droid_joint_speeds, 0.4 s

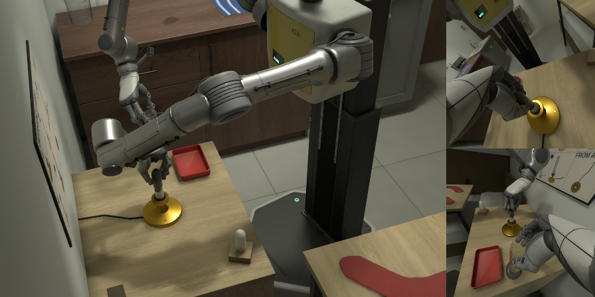R joints 118 58 -146 107 -148 -25 -78, 523 -188 188, -32 34 -88, 73 68 0, 34, tips 14 25 134, 26 75 135, 7 75 135, -11 46 61. L joints 97 23 -125 53 -22 86 37, 611 37 149, 0 1 -100, 98 21 0, 20, tips 16 -33 134, 25 -70 135, 6 -69 134, -11 -43 68. Torso joints 732. Base. Camera 984 1162 1228, -36 -68 -64, -86 50 -5

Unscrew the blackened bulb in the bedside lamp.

[0.00, 0.00, 0.00, 0.00, 0.00, -0.01, 0.00, 0.81, 0.000, 0.000, 0.000, 0.000, 0.000, 0.000, 0.000, 0.000, 0.000, 0.000, 0.000, 0.000, 0.03, 0.61, 0.03, 0.98, 0.42, -1.50, 1.44, 0.95, -0.001, 0.002, 0.002, 0.002, 0.001, 0.001, 0.001, 0.003, 0.001, 0.000, -0.003, -0.010, -0.001, 0.000, 0.000, 0.000]
